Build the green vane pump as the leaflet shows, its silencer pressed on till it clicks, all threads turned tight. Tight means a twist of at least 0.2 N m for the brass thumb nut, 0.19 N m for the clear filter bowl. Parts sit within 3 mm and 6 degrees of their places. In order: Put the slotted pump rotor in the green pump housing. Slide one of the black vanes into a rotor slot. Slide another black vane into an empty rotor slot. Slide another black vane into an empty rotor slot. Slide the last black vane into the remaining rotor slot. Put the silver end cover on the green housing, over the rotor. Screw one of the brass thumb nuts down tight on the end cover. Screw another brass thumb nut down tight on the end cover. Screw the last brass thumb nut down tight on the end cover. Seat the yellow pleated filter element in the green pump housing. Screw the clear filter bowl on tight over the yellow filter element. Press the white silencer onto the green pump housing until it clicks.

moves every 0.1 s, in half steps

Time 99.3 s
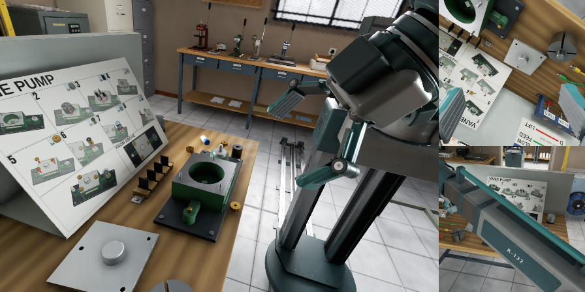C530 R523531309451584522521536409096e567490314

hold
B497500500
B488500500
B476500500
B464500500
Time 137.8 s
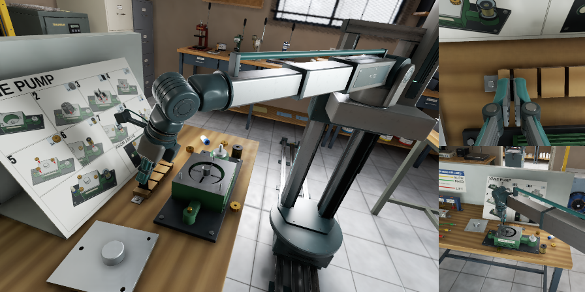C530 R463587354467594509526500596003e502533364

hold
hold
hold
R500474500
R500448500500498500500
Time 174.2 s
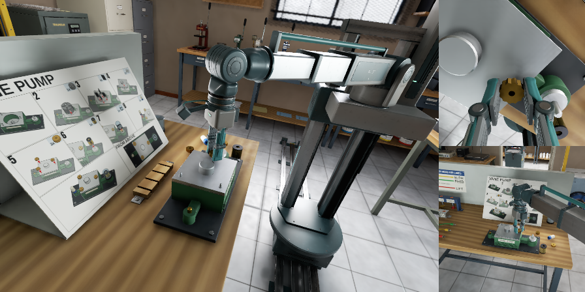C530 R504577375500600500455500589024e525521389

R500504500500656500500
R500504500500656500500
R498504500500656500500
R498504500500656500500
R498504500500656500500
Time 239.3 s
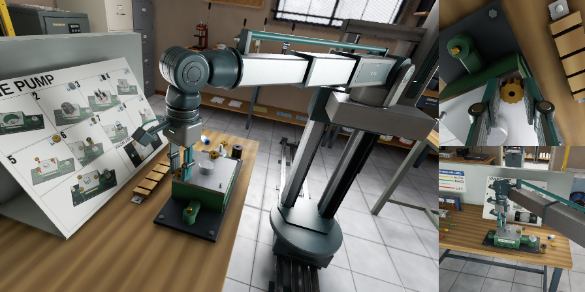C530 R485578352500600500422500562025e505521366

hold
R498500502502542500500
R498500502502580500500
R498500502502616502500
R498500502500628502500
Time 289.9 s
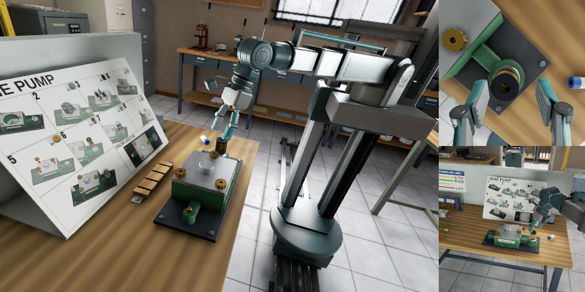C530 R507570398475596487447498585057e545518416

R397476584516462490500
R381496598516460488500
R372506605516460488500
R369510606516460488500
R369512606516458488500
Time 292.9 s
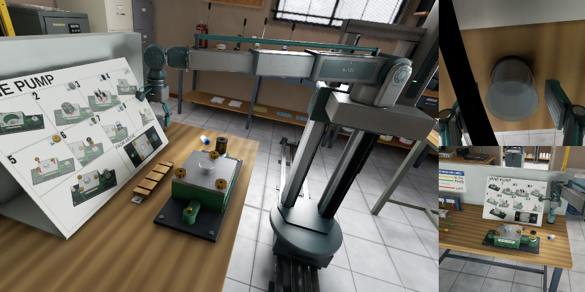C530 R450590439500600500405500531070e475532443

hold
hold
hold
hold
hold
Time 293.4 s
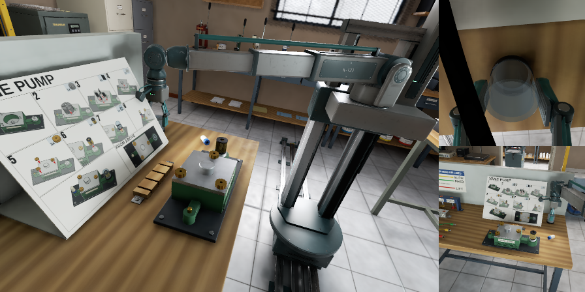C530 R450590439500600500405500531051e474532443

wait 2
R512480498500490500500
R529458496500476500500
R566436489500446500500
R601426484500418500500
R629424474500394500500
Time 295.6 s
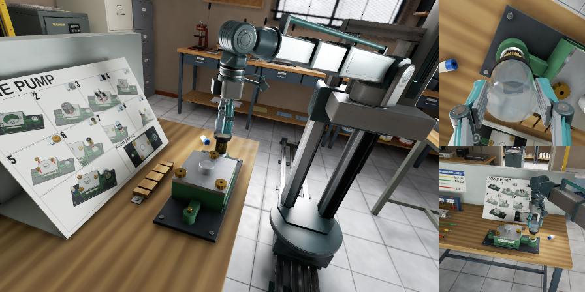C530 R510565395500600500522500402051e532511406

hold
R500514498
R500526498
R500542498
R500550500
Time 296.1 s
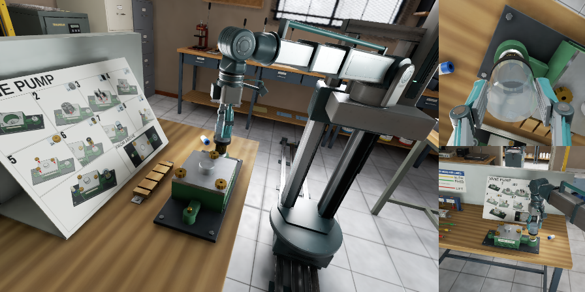C530 R510569395500600500522500403051e532514406

R500552500
R500550500
R500540500
R500532500
hold
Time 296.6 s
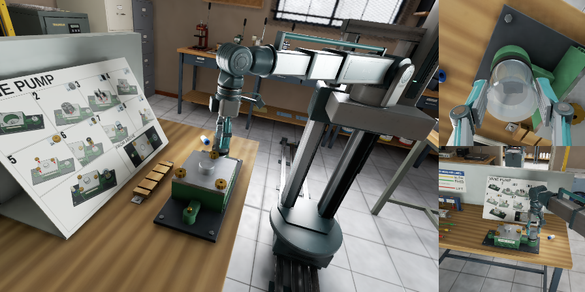C530 R509578395500600500522500402051e532521406

hold
hold
R500502500502546500500
R500502500502592500500
R500502500502630502500
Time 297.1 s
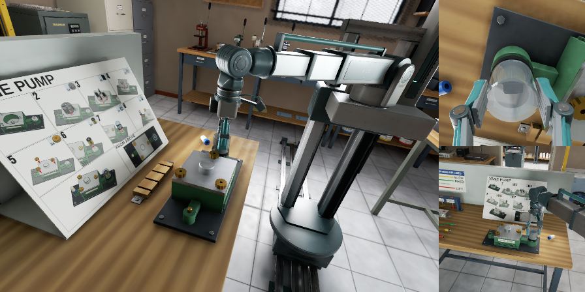C530 R509578395500600500497500400051e532522406

R500502500500646502500
R500502500500652502500
R500502500500656500500
R500502500500656500500
R500502500500656500500
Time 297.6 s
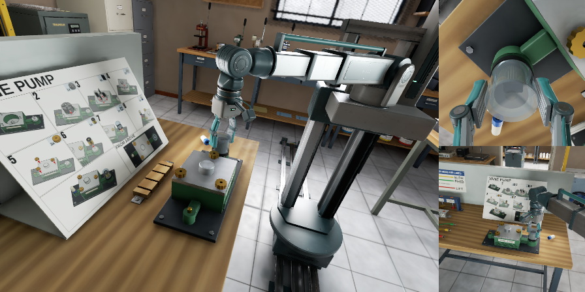C530 R509579395500600501420500440051e532522406

R500502500500656502500
R502502500500656502500
R502502500500656502500
R502502500500656502500
R502502500500656500500
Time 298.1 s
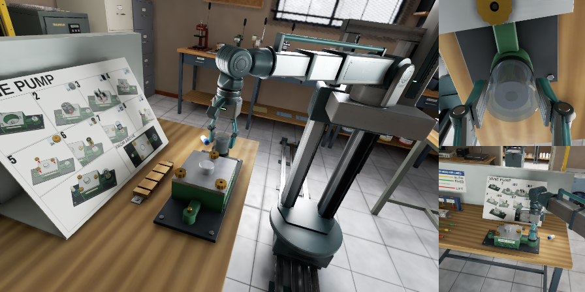C530 R509579395500600500411500546051e532522406

R502502500500654500500
R502502500500654500500
R502502500500654500500
R502502500500656500500
R502502500500656500500
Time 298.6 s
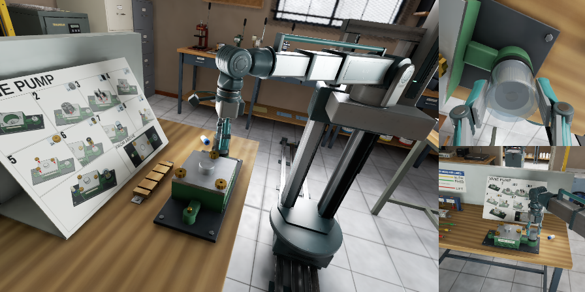C530 R509579395500600500493500600051e531522406

R502502498500656500500
R502502498500654500500
R500502498500654502500
R500502498500654502500
R500502498500654502500
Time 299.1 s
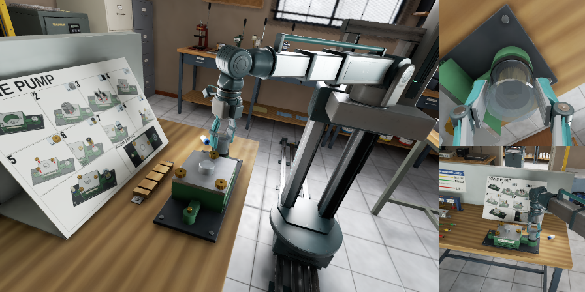C530 R509579395500600500575500566051e532522406

R500502498500654500500
R500502498500654502500
R500502498500656502500
R500502500500656502500
R500502500500648502500
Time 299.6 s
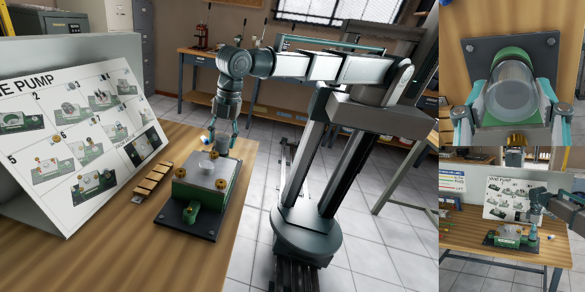C530 R509579395500600500592500460051e532523406

R500502500500616502500
R500502500500578502510
R500502498500542500500
hold
hold
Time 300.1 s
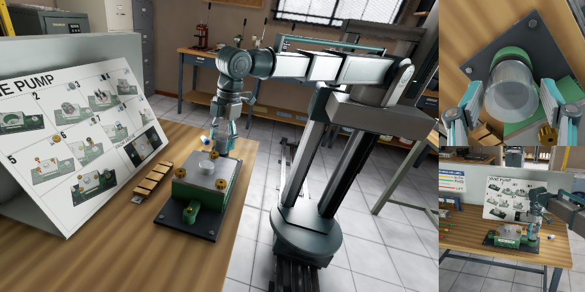C530 R509579395500600500566500425061e532523406

R500498500500494500500
R500498500500454500500
R500500500500410500500
R500500500500374500500
R500500500500354500500
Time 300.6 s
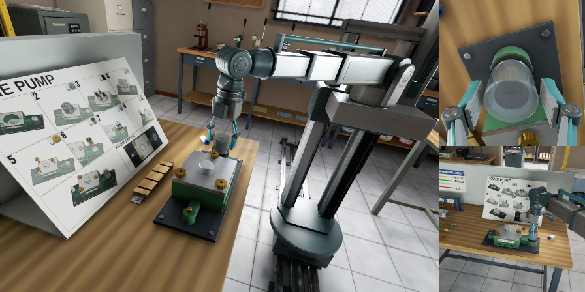C530 R510579395500600500592500460061e532523406

R500500500500348500500
R500500500500346500500
R500500500500346500500
R500500500500344498500
R500500500500344498500
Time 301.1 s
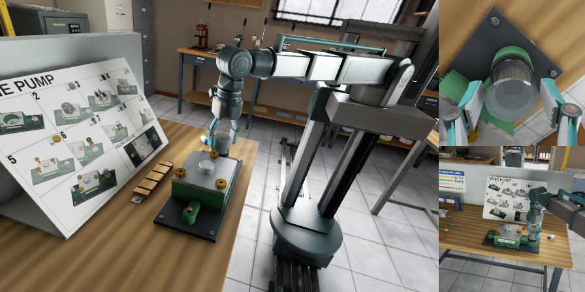C530 R510579395500600500587500549061e532523406

R500500500500344498500
R500500500500346498500
R500498500500346500500
R500498500500346500500
R500500500500344500500
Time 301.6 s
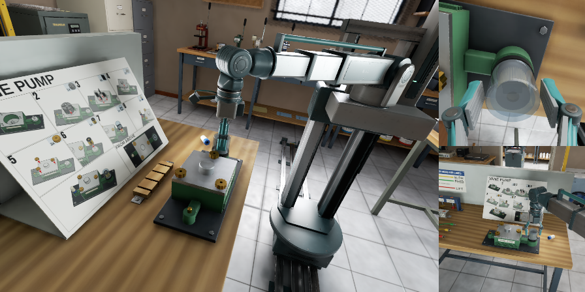C530 R510579395500600500493500600061e532523406

R500500500500344498500
R500500500500344498500
R500500500500344498500
R500500500500346500500
R500500500500346500500
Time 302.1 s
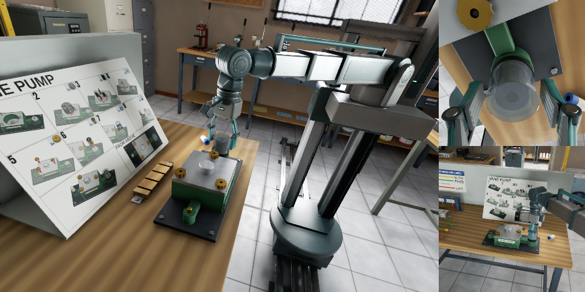C530 R510579395500600500416500554061e531523406

R500500500500346500500
R500500500500344498500
R500500500500344498500
R500500500500344498500
R500500500500344500500
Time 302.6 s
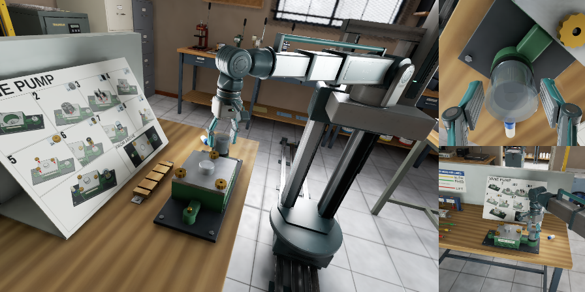C530 R509579395500600501415501447061e531523406

R500498500500346500500
R500498500500346500500
R500498500500346500500
R500500500500352498500
R500500500500390500500
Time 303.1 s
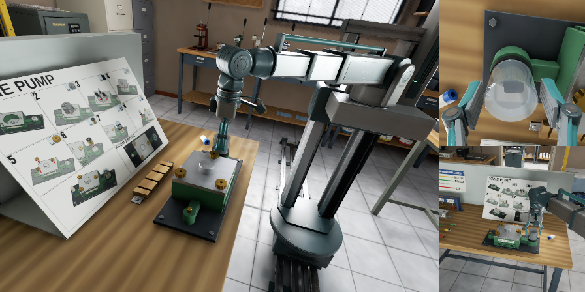C530 R510579395500600501499501400061e532522406

R500500500500434500500
hold
R500500500500490500487
hold
hold
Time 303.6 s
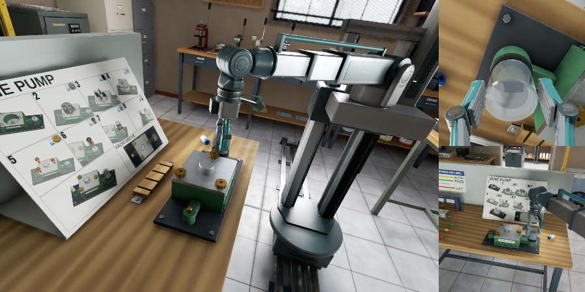C530 R509579395499600501519501402052e532522406

hold
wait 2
R500500500500546500500
R500502500500592500500
R500502500500630500500
R500502500500646502500
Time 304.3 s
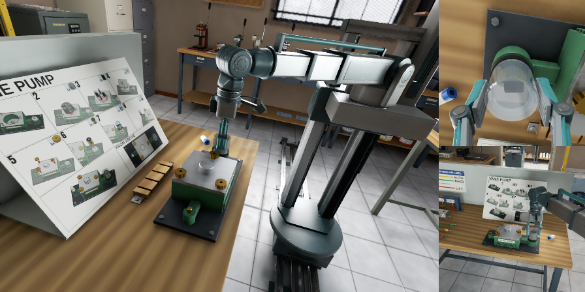C530 R509579395500600501484501401051e532522406

R500502500500650502500
R500502500500652502500
R500502500500654502500
R500500500500654502500
R500500500500654502500
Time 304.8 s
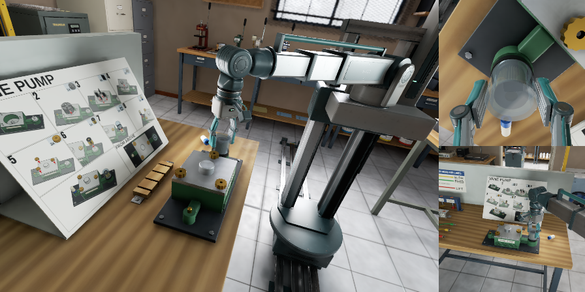C530 R509579395500600501408500460051e532522406

R500500500500654502500
R500500500498654502500
R500500500498654502500
R500500500500654502500
R500500500500654502500
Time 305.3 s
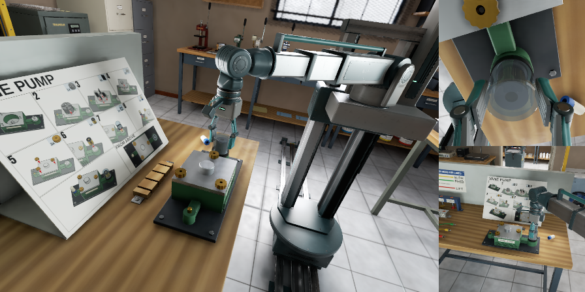C530 R509579395500600500412500548051e531522406

R500500500500654502500
R500500500500652502500
R500500500500652502500
R500500500502654500500
R500500498502654500500
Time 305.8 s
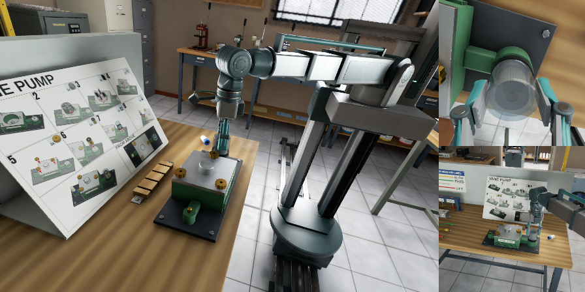C530 R509579395500600500505500600051e532523407

R500500498500654500500
R500500500500654502500
R500500500500654502500
R500500500500654502500
R500500500500654502500
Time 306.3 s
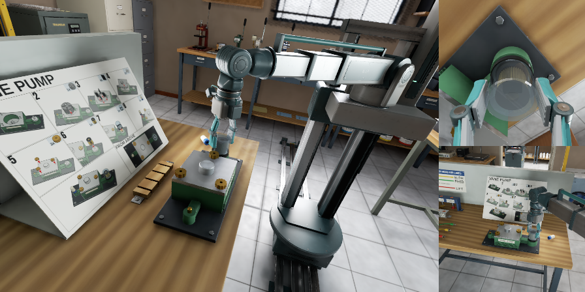C530 R509579395500600500588500548051e532523406

R500500500500654502500
R500500498500652502500
R500500500500652502500
R500500500500646502500
R500500500500616502500
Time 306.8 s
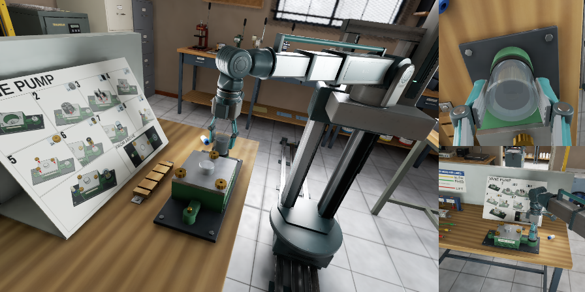C530 R509579395500600501588500452051e532523406

R500500500500580502510
hold
hold
hold
R500500500500502500500
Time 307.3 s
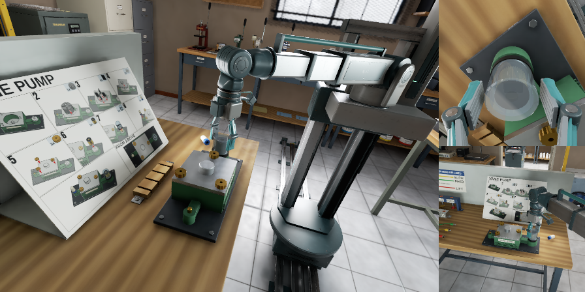C530 R509579395500600500566501425061e532523406

hold
R500500500500494500500
R500500500500454500500
R500500500500410500500
R500500500500372500500
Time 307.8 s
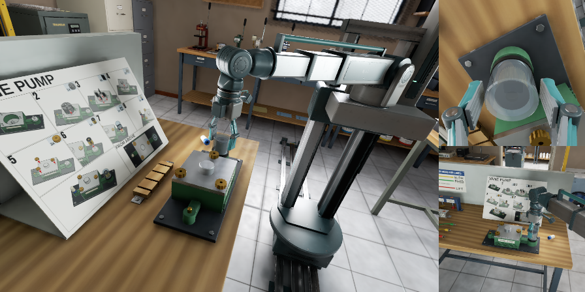C530 R509579395499600500583501444061e532523406

R500500500500354498500
R500500500500348498500
R500500500500346498500
R500500500500346500500
R500500500500346500500
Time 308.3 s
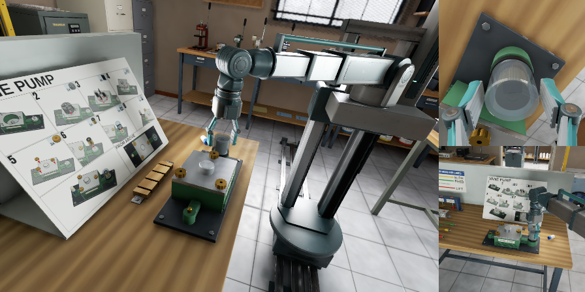C530 R509579395500600500592500539061e532523406

R500500500500344500500
R500500500500344498500
R500502500500344498500
R500502500500346498500
R500502500500346498500
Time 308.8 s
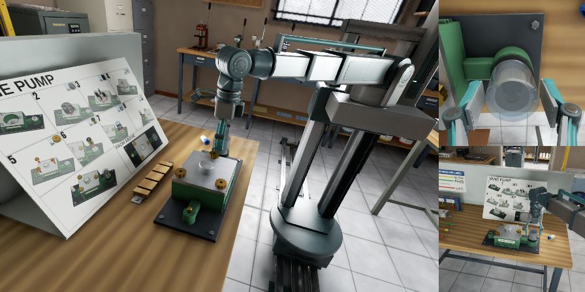C530 R509579395500600500514500599061e531523406

R500500500500346500500
R500500500500344500500
R500500500500344500500
R500500500500344498500
R500500500500344498500
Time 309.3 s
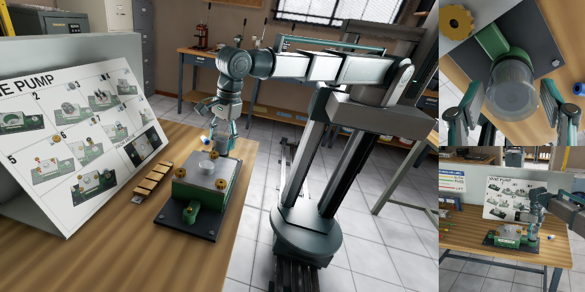C530 R509579395500600500422500563061e532523406

R500500500500344498500
R500500500500346500500
R500500500500346500500
R500500500500346500500
R500500500500344500500
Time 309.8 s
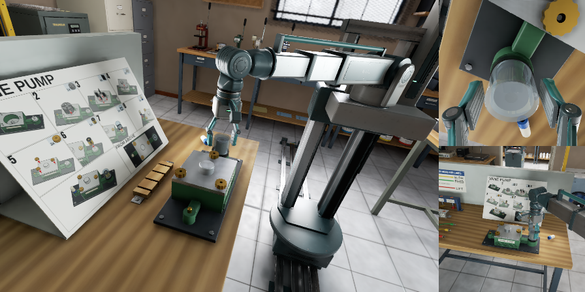C530 R509579395500600501406500466061e532523406

R500500500500344498500
R500500500500344498500
R500500500500344498500
R500500500500346500500
R500500500500352500500
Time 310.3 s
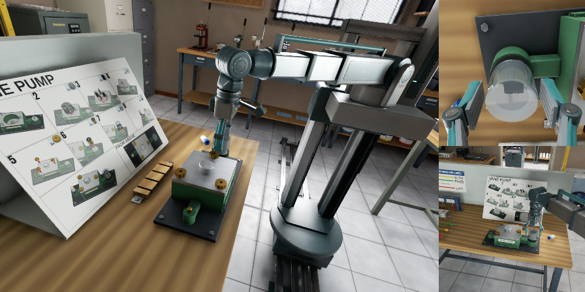C530 R509579395500600501481501402061e531523406

R500500500500390500500
hold
hold
R500500500500492500487
hold
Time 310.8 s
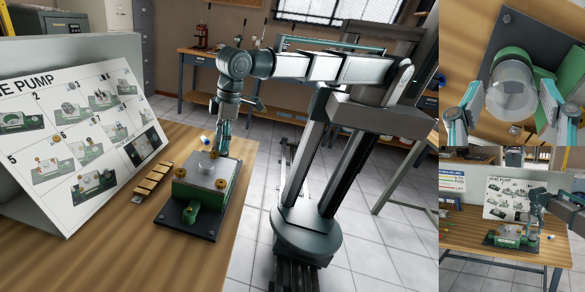C530 R509579395500600501519501402058e532523406

hold
hold
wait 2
R500500500500544500500
R500502500500590500500
R500502500500630500500
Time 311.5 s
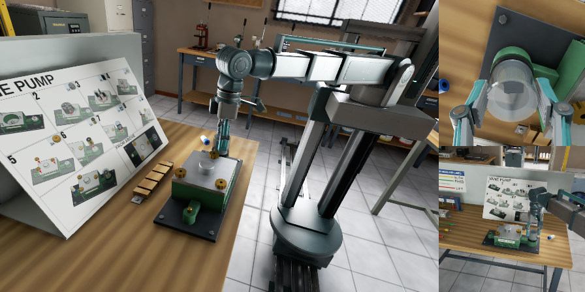C530 R509579395500600501510501400051e532523406

R500502500500646502500
R500502500500650502500
R500502500500652502500
R500502498500652502500
R500502498500654502500
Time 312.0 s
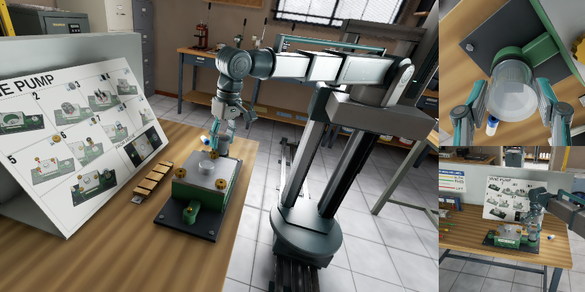C530 R509579395500600501418501442051e531523406

R500500498500654502500
R500500500500654502500
R500500500500654502500
R500500500500652502500
R500500500500652502500
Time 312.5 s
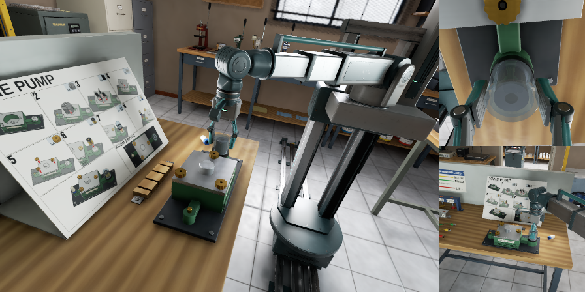C530 R509580395501600501408500539051e531523406

R500500498500652502500
R500500498502654502500
R500500498502654502500
R500500500502654502500
R500500500502654502500
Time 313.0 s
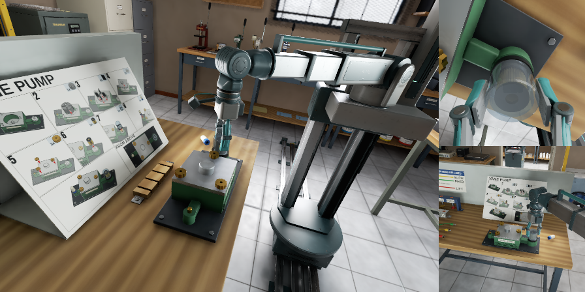C530 R509580395500600500484500599051e531523406

R500500500502654502500
R500500500502654500500
R500500500500654500500
R500500500500652500500
R500500500500652500500
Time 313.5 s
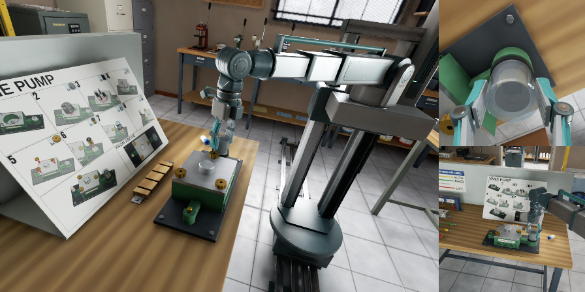C530 R509580395500600500576500565051e532523406

R500500500500652502500
R500500500500654502500
R500500500500654502500
R500500500500654502500
R500500500500648502500
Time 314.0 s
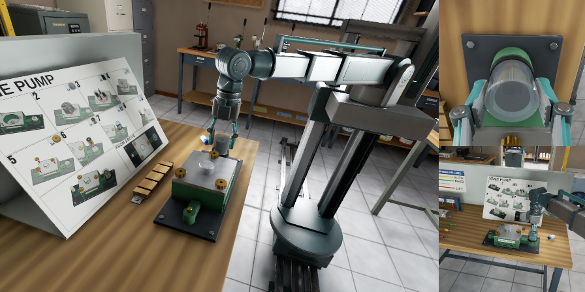C530 R509580395500600500598500480051e531523406

R500500500502616502500
R500500500502578502510
R500500500502542500500
hold
hold
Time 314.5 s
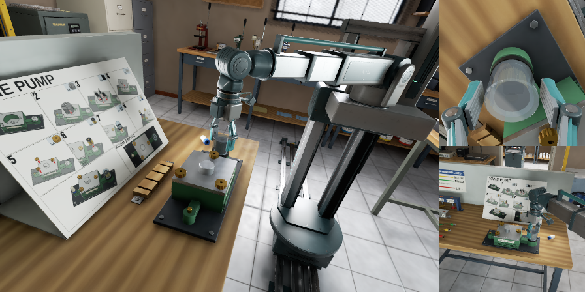C530 R509580395500600501566500425061e531523406

R500500500500494500500
R500500500500458500500
R500500500500418500500
R500500500500384500500
R500500500500368500500
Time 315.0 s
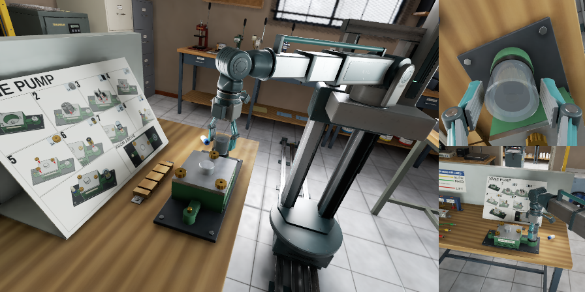C530 R509580395500600501586501449061e532523406

R500500500500362500500
R500500500500360500500
R500500500500360498500
R500500500500358498500
R500500500500358498500
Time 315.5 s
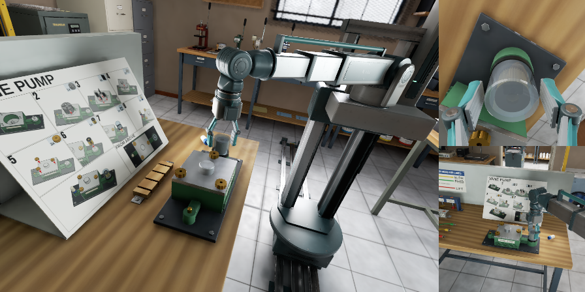C530 R509580395500600500593500538061e532523406

R500500500500358498500
R500500500500360498500
R500500500500360498500
R500500500500360500500
R500500500500366500500
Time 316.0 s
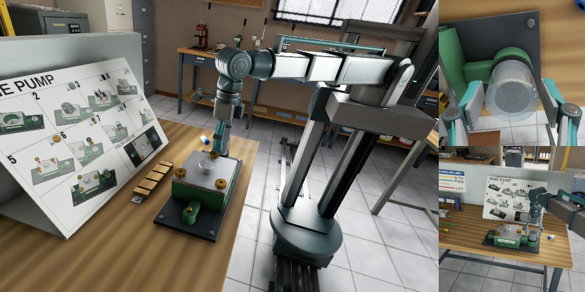C530 R509580395500600501533499594061e531523406

R500500500500400500500
hold
hold
R500500500500492500484
hold
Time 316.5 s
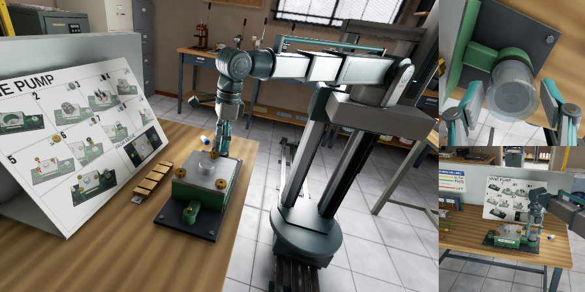C530 R509580395500600500481499598061e532523406

hold
hold
hold
hold
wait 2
R500500500500546500500
